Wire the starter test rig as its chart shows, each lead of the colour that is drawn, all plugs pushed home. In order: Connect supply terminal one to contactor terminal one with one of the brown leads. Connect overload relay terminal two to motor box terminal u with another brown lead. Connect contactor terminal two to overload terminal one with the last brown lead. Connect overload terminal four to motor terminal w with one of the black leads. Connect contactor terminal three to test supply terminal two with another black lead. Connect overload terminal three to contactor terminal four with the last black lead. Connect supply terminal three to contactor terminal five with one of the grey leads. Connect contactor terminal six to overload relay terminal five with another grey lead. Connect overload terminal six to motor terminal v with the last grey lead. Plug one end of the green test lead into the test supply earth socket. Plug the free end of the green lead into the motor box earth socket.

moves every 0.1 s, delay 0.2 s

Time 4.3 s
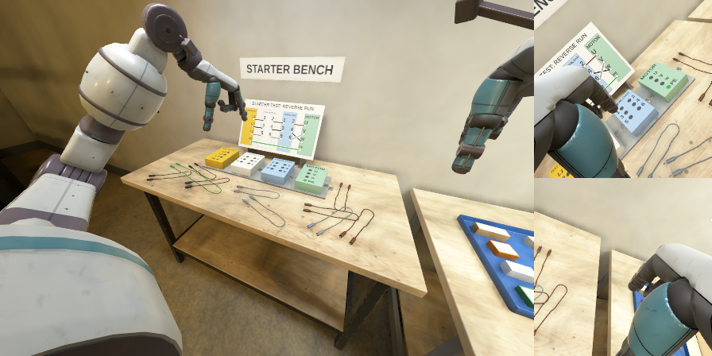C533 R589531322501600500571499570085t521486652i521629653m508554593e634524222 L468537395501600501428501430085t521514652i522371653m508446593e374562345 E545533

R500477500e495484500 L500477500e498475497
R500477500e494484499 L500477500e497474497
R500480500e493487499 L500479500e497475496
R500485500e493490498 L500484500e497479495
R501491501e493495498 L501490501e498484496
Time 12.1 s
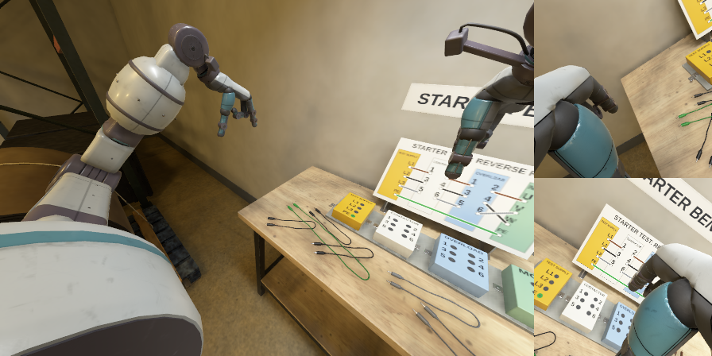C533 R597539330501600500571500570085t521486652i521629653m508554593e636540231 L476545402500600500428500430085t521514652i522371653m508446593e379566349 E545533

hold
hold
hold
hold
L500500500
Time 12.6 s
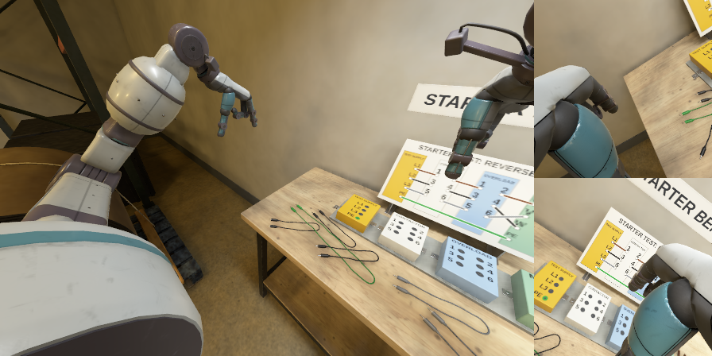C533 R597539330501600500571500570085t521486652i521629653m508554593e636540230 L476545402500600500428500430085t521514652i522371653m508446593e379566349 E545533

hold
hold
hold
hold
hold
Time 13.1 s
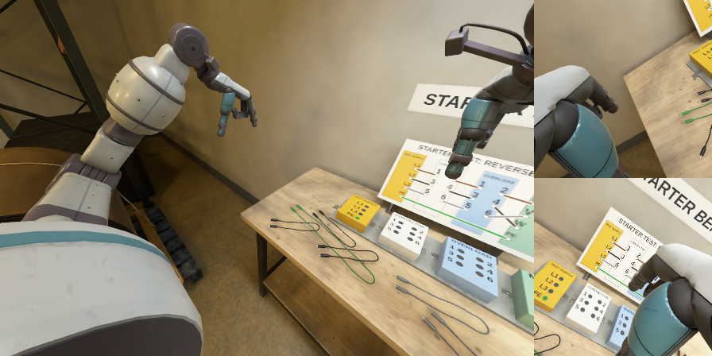C533 R597539330501600500571500570085t521486652i521629653m508554593e636540230 L476545402500600500428500430085t521514652i522371653m508446593e379566349 E545533

hold
E497501
E480505
E449511
E414519
E385525
E371528
E375528
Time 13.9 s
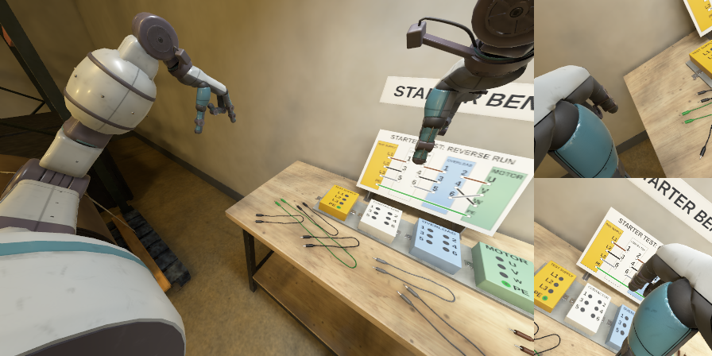C534 R586539340501600500564500577085t521486652i521629653m508554593e635540244 L458544399500600500436500423085t521514652i522371653m508446593e367565337 E539534

E397523
E432515
hold
hold
hold
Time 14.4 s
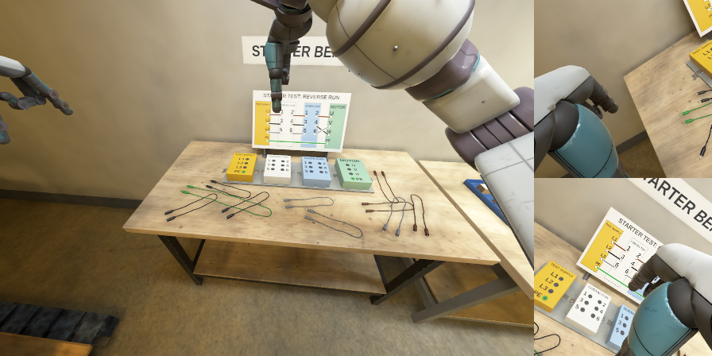C542 R503536372501600500506500600085t521486652i521629653m508554593e599537323 L365541344500600500494500400085t521514652i522371653m508446593e328562240 E503542

hold
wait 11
L501500501500501500500
L503501502500502500500
L505502503500503500500e500499502
L507503504499504501500e500499504
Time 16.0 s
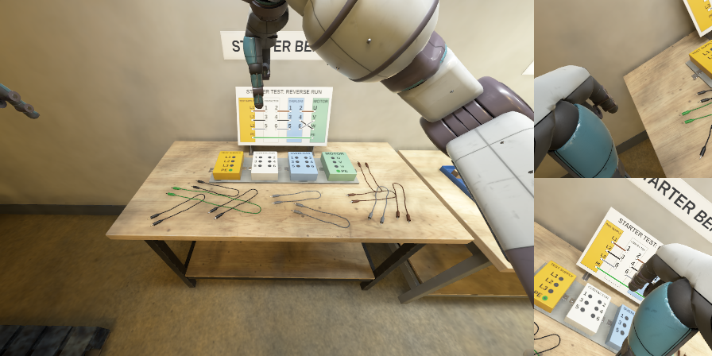C543 R495535372501600500501500600085t521486652i521629653m508554593e594536329 L359541337500600500499500400085t521514652i522371653m508446593e328562232 E500543

L509504505499505501500e500498504
L511504507499507501500e500497505
L512505507500508500500e500497504
L513505508500509501500e500497505
L515506508499509501500e500497506
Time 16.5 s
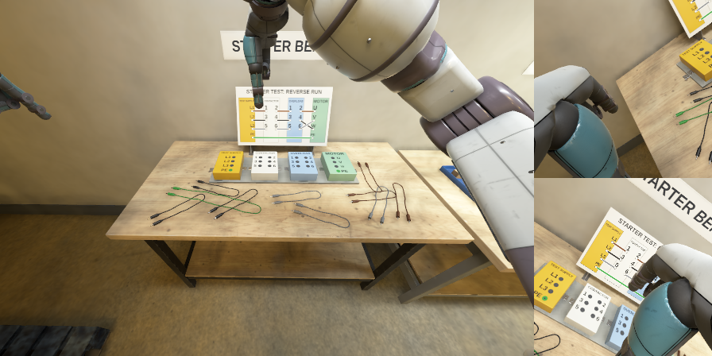C543 R495535372501600500501500600085t521486652i521629653m508554593e594536329 L362542339499600499492499400085t521514652i522371653m508446593e328560233 E500543

L516507508499510501500e501496508
L517508509499511500500e501496509
L517508509499512500500e500495507
L517509509499512501500e500494507
L518509508500512501500e500493506
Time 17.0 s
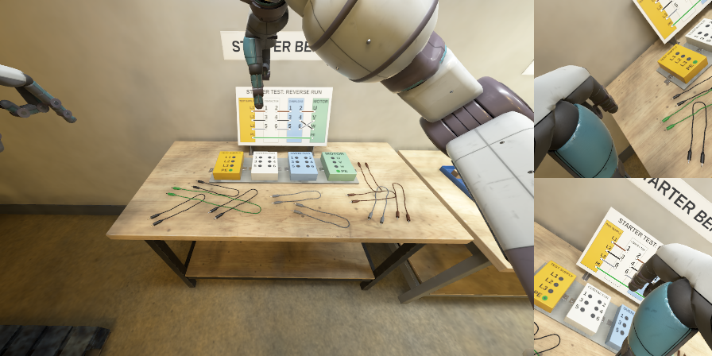C543 R495536372501600500501500600085t521486652i521629653m508554593e594536329 L370546343497600498474497404085t521514652i522371653m508446593e328558236 E500543

L518509507500512500500e500493505
L518511507499512500500e500492505
L517509507499512500500e500491505
L516510506500512500500e500490504
L515512505500511499500e499491501
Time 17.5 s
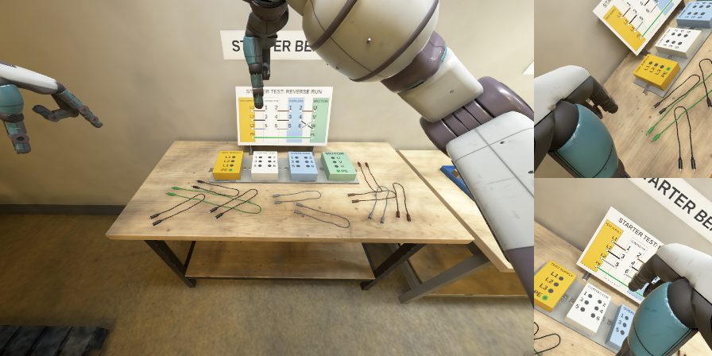C543 R495535372501600500501500600085t521486652i521629653m508554593e594536329 L379551347494600497454495411085t521514652i522371653m508446593e328554240 E500543

L514511504500511499500e499490500
L512511504500510499500e499490499
L511511503500510499500e499490499
L510512502500509499500e499491499
L509511502500509499500e499492499
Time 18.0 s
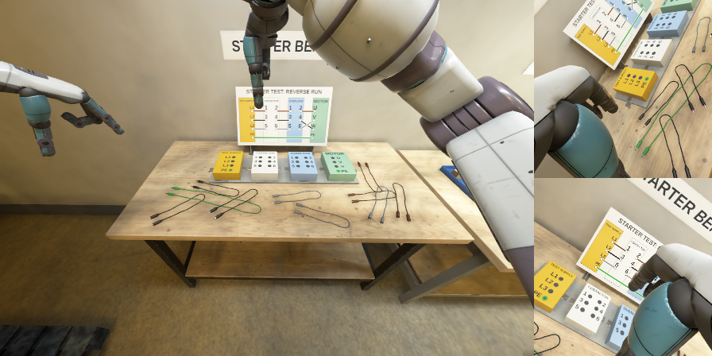C543 R495535372501600500501500600085t521486652i521629653m508554593e594536329 L386556350494600498437494422085t521514652i522371653m508446593e328550241 E500543

L508510502500508498500e499492498
L507511502500508498500e499493498
L506510501500507498500e500493500
L505509501500506498500e499494497
L504508500501505498500e499494496
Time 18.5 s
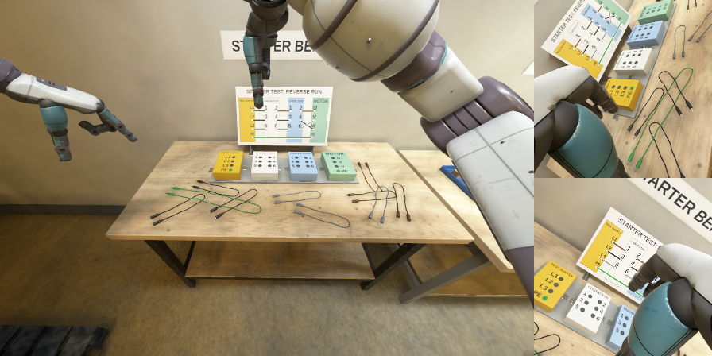C543 R495535372501600500501500600085t521486652i521629653m508554593e594536329 L391562350496600498426496433085t521514652i522371653m508446593e328545241 E500543

L503508500501505499500e499495497
L503508500500504499500e500496500
L502506501500503499500e500497500
L502506501500503498500e499497497
L501505500501503499500
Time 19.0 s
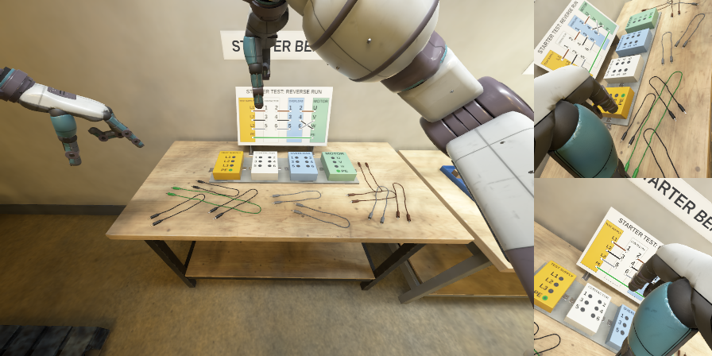C543 R495535372501600500501500600085t521486652i521629653m508554593e594536329 L393566351498600499421498439085t521514652i522371653m508446593e327543241 E500543

L501504500501502499500
L501503500
hold
hold
hold
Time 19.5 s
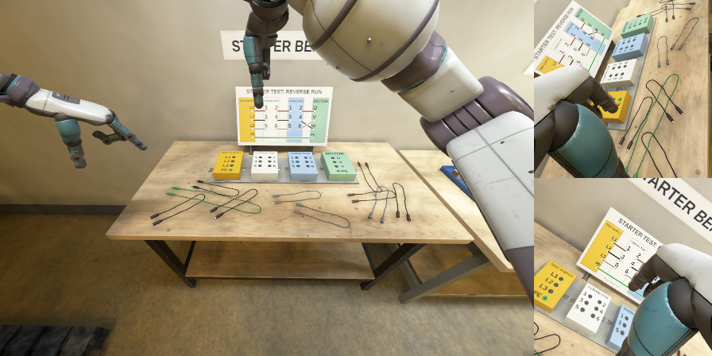C543 R495535372501600500501500600085t521486652i521629653m508554593e594536329 L394569351500600500418500443085t521514652i522371653m508446593e327542240 E500543

hold
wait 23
R513512503500498500500t500501500i500492502e522497491 L517506501503501502500t500499500i500508502
R527524506500496500500t500505501i500488502e544493480 L536512503506501503500t500496501i500511502
R542533508500494501500t500508501i500487501e557499472 L553516504508501505500t500492501i500512501
R548535509500493502500t500509501i500489500e556513470 L560514505510500506500t500490501i500511500
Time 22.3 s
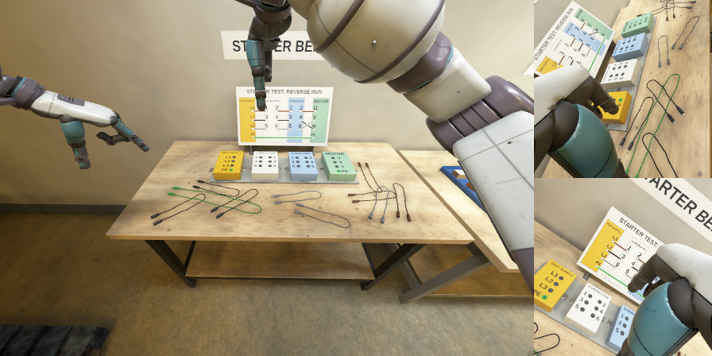C543 R499538373501600500499500600082t522487652i521624654m508554593e598536328 L398571352499600503418500443082t521513652i522376654m508446593e328542240 E500543

R550539510499493502500t500510500i500490500e551526470 L561517505510501506500t500490501i500510500
R548538511499493501500t500510500i500490499e546528469 L559517505510501506500t500490500i500510500
R546536510499493501500t500510500i500490494e543525467 L557516506510501505500t500490500i500510494
R546536510500494501500t499510500i501490488e539529466 L558516505511501505500t500489500i501510489e514510539
R548536510500494501500t500510497i503491484e536529465 L559517504511501505500t500491497i502509484e518512543
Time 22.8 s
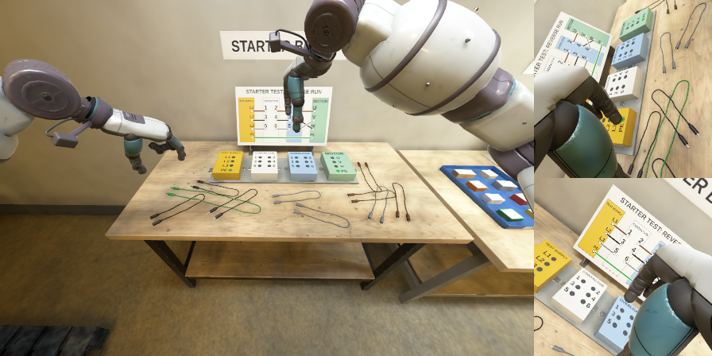C543 R521556377500600500487500599056t522503653i522605654m508554593e622542313 L426579355488598518417500444057t522497653i522395654m508446593e330546252 E500543

R549536510500493501500t501510491i503492488 L560516504511501506500t501490491i503508487e523515548
R549535510500493501500t502511483i502492493 L560517505510500506500t502490484i502509492e527519552
R548536510500493501500t502509484i501491498 L560518506510500505500t502491483i501509497e533521554
R547536511500494501500t501508490i500494500 L559517506511501505500t501491489i501506499e538522553
R547536510500494501500t500509496i500495500 L558517505511501506500t500491495i501505500e543523553
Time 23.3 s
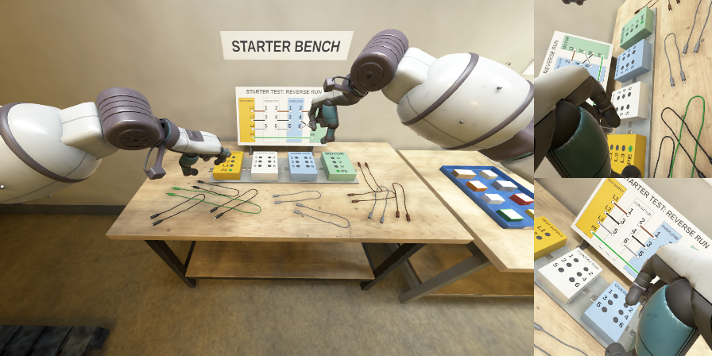C543 R545574382499600499475500597030t523521640i525589635m508554593e640555295 L455587358479591535417502445031t524480641i525411635m508446593e341553275 E500543

R548536510500493501500t500509499i500496500 L559518504510501506500t500491499i501504500e548524552
R548536510500493501500t500507499 L559518504510501506500t500493500e552524550
R548535510500494501500t500502500i500498500 L559518505511501506500t500498500i500502500e556523546
R548536510500494501500t500501500 L559519505511500506500t500499500e559522543
R547536510500493501500t500502500 L559518506510500506500t500498500
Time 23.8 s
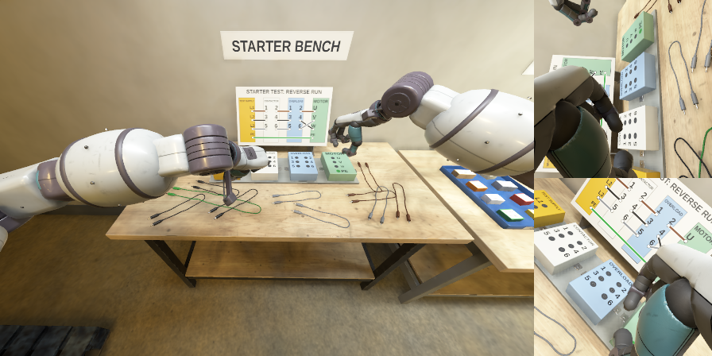C543 R569592387497600499464500593014t524533633i526581635m508554593e652560279 L484596361471581551416503446014t524467633i526419635m508446593e363565302 E500543

R544537509500493501500t500500499i500498499 L558518506510501506500t500500499i500502500
R538537508500494501500t501503498i501495498m501500497 L558519505510501506500t501496498i501506498m500500497e563518530
R532534507500495500500t501500500i500499500m501500500 L558520505510501506500t500499500i499500500m500500499e564515526
R526532506500496500500t500503500i500498500m500500499 L558519505510501506500t500497499i500502499m500500499e565512522
R522531505500496500500t500500501i500503501m500500502 L557519506510501506500t500500501i500497501m500500502e565512517
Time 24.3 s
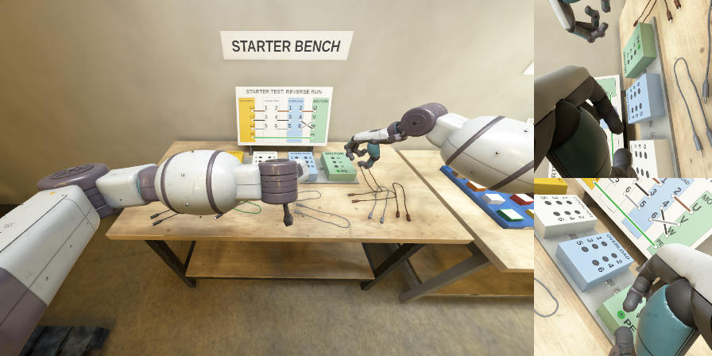C543 R591611391496600498453500588010t524535632i526578634m509554591e656563269 L514604364464568564415504447010t524464632i527423634m508446591e394575320 E500543

R519532504500496501500 L555521505510501506500i500498501e562511513
R518534503500496500500 L551523505510501506500m500500501e557511509
R517533503501496500500 L543523504509501505500e548510504
R514530503501496500500 L535523504507501504500e540510501
R509518502 L529523504506501504500e534509499
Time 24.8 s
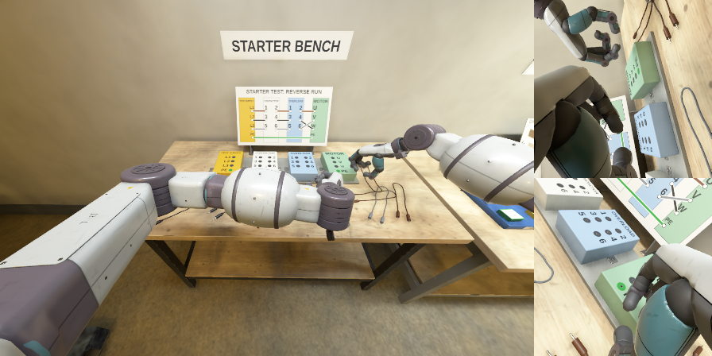C543 R601626393496600497447500585011t524536633i526580635m509554593e656568268 L539613367458553574414504449010t524464633i526420635m508446593e427581329 E500543

R503508501500499500500 L525522503505501504500e529509498
L515513502504501502500e518506499
L505505501e506502500
hold
L499499501
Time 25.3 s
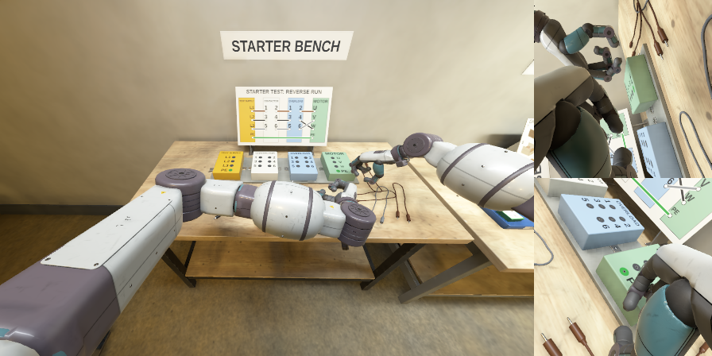C543 R605634394496600497444500583011t524536633i526581635m509554593e655570268 L554622369456542579414504450010t524464633i526420635m508446593e443585329 E500543

hold
hold
R493509489
R486517480
R485524479
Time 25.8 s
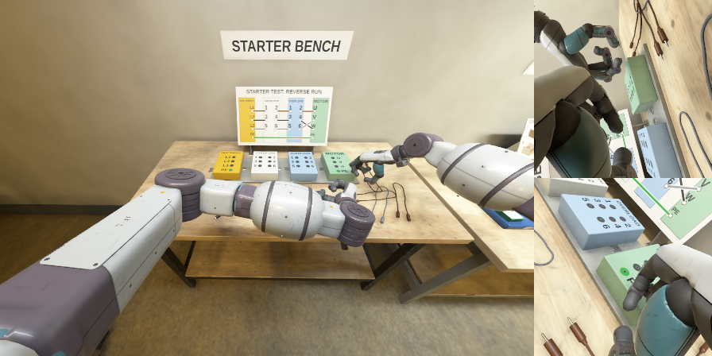C543 R605634394496600497444500583011t524536633i526581635m509554593e655570268 L554622369456542579414504450010t524464633i526420635m508446593e443585329 E500543

R490523486
R495525493 L500500500
R498526498
R500525501e496506503
R500523501
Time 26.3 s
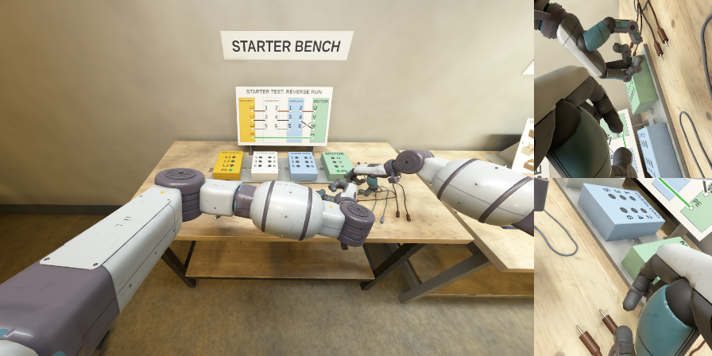C543 R600646386496600497444500583011t524536633i526581635m509554593e657573263 L554622369456542579414504450010t524464633i526420635m508446593e443585329 E500543

R500517501500500500500
R499513499
R501506500
hold
hold
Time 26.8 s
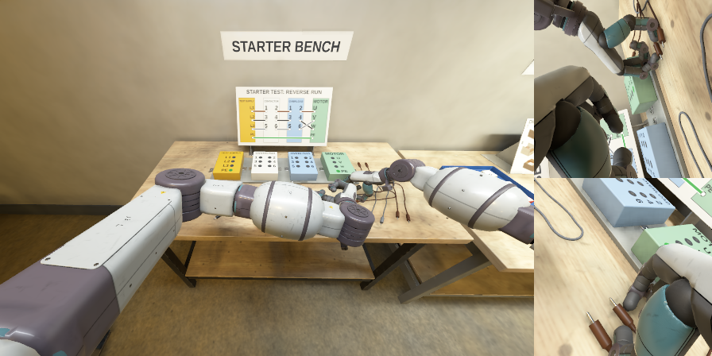C543 R600655387496600497444500583011t524536633i526580635m509554593e655577265 L554623369456542579414504450010t524464633i526420635m508446593e443586329 E500543

Rt500502500i500499500
Rt500505500i500496500
Ri500496501
R500502499i500496501
Ri500496501
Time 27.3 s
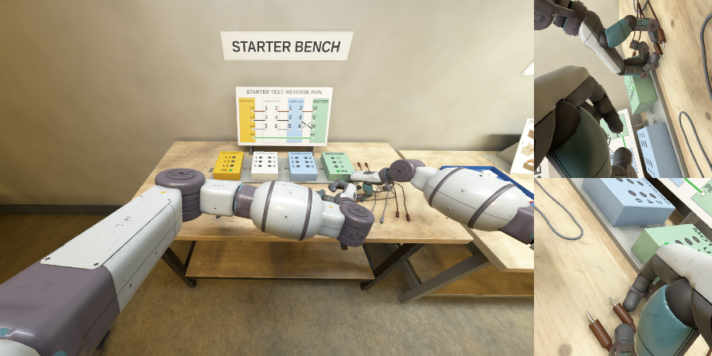C543 R600655387496600497444500583008t524538633i527579634m509554593e655577265 L554623369456542579414504450010t524464633i526420635m508446593e443586329 E500543

Rt500502500i500496500
Rt500503500i500499500
Rt500502499i500498499m500500499
Rt501506498i501494498m500500496
Rt501508496i501491496
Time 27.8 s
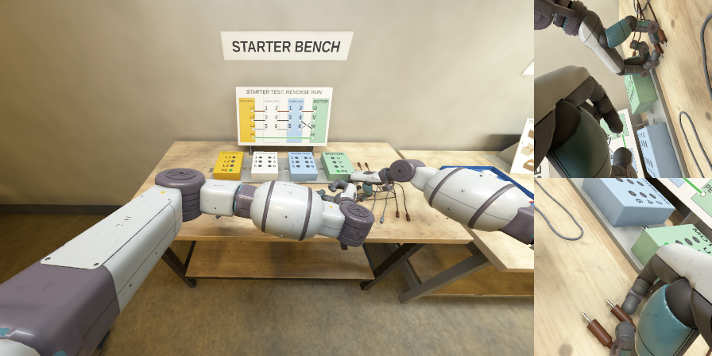C543 R600655387496600497444500583002t524542633i527574635m509554593e655577265 L554623369456542579414504450010t524464633i526420635m508446593e443586329 E500543

Rt501508497i501492497m500500496
Rt501507497i501493497m500500496
Rt501507498m500500496
Rm500500496
Rt501508497i501493497m500500496
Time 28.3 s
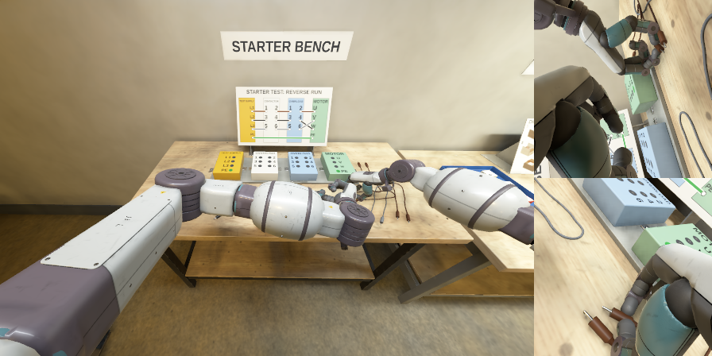C543 R600655387496600497444500583000t524544632i527570634m509554587e655577265 L554623369456542579414504450010t524464633i526420635m508446593e443586329 E500543

R500502500
Rm500500496
hold
hold
Ri501492497m500502498
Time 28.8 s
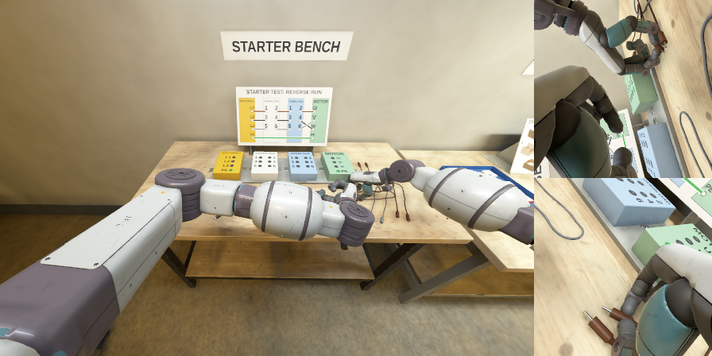C543 R600655387496600497444500583000t524544632i527570634m509554581e655577265 L554623369456542579414504450010t524464633i526420635m508446593e443586329 E500543

hold
hold
hold
hold
hold
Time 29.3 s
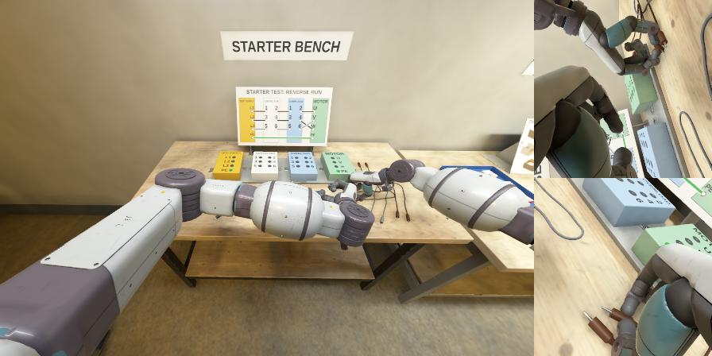C543 R600655387496600497444500583000t524544632i527570634m509556578e655577265 L554623369456542579414504450010t524464633i526420635m508446593e443586329 E500543

hold
hold
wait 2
R501494499
R502484499
R505469496500499500500
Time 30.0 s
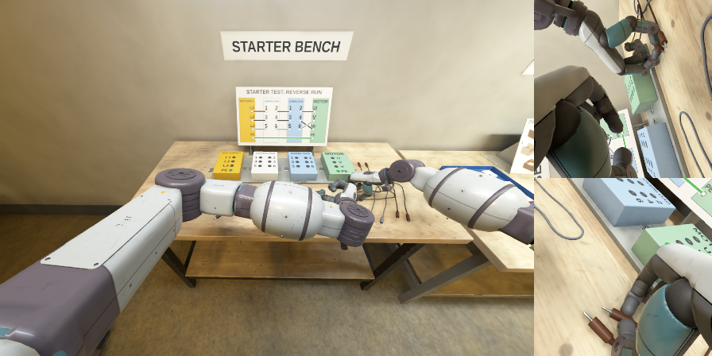C543 R600655387496600497444500583000t524544632i527570634m509556578e655577265 L554623369456542579414504450010t524464633i526420635m508446593e443586329 E500543

R507459492500497500500
R509450489500496500500
R511445487500495500500
R512443486499495500500e512474487
R512442486499495501500
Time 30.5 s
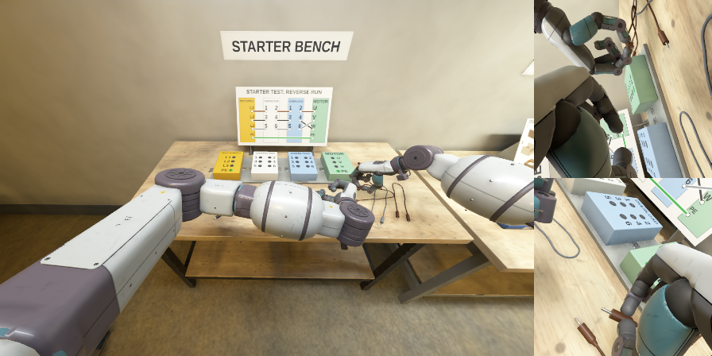C543 R603637383496600497441500581000t523544632i527570635m509556578e659570261 L554623369456542579414504450010t524464633i526420635m508446593e443586329 E500543

R513443486499495501500
R513442487499495500500
R512442487499495500500
R511442487499495500500
R511443488499495500500
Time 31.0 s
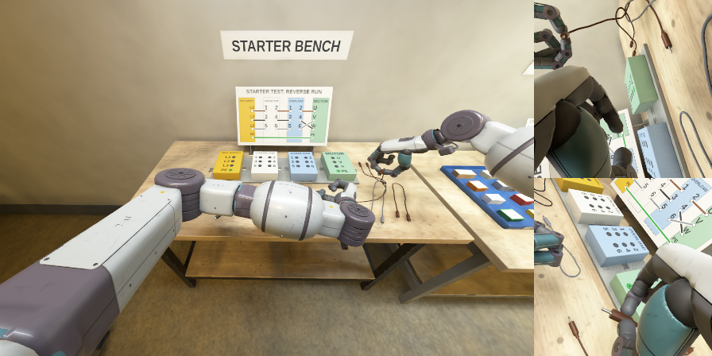C543 R609607376497600497434500576000t523544632i527570635m509556578e664559254 L554622369456542579414504450010t524464633i526420635m508446593e443585329 E500543

R510444489499495500500e502484499
R508448492499495500500
R506450494500496500500
R504453496500496501500
R503452496499496500500
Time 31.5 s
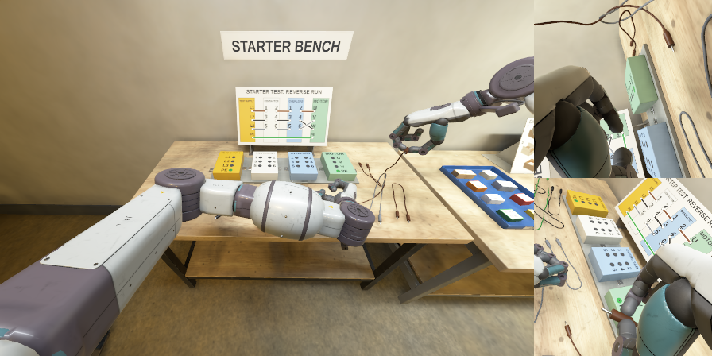C543 R613582371497600496429500570000t523544632i527570635m509556578e665551251 L554622369456542579414504450010t524464633i526420635m508446593e443585329 E500543

R503452497499496500500
R503452497499496500500
R503452497500496500500e495489515
R502453497500496500500e494487517
R503452497500497500500e493487519
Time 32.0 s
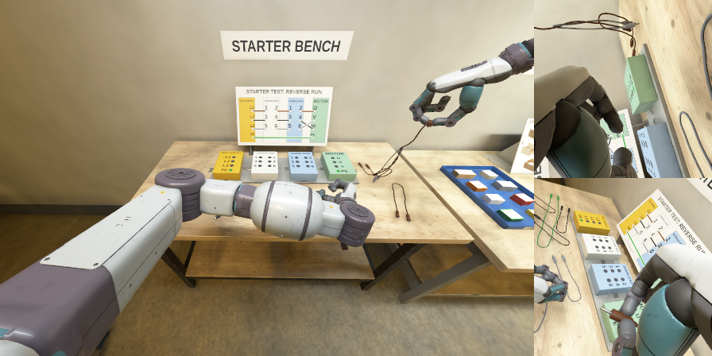C543 R615555368496600496424500565000t523544632i527570635m509556578e664548257 L554623369456542579414504450010t524464633i526420635m508446593e443585329 E500543

R502453497499497500500e492487520
R503456497499497499500
R502461498500497499500
R501476499
R500491499500499500500
